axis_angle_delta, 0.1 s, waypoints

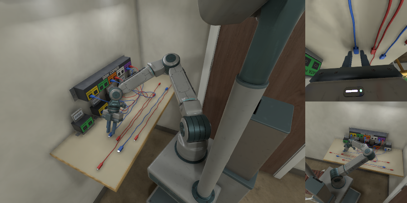R 469 192 26, -13 49 -86, -96 -28 -1, 25. Base. Camera -93 442 676, 52 -58 -62, -77 -64 -4

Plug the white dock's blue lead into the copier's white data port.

position: 0.0 0.1 -1.1; rotation: 0.23 0.26 -0.94 0.1
base: 0.0 0.0 0.0
